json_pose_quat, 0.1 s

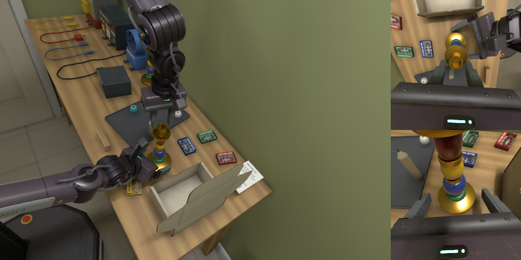R 512 74 41, 62 51 -60, 63 -77 0, 103. L 526 89 207, 1 -2 -100, -98 -18 0, 38. Base. Camera 434 -366 713, 27 61 -74, 96 -22 17
{"right": {"position": [0.512, 0.074, 0.041], "rotation": [0.151, -0.842, -0.301, -0.422], "gripper": 0.103}, "left": {"position": [0.526, 0.089, 0.207], "rotation": [0.007, 0.767, -0.641, 0.010], "gripper": 0.038}, "base": [0.000, 0.000, 0.000]}

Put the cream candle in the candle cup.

{"right": {"position": [0.494, 0.059, 0.075]}, "left": {"position": [0.522, 0.110, 0.220], "rotation": [0.037, 0.834, -0.548, 0.058]}}
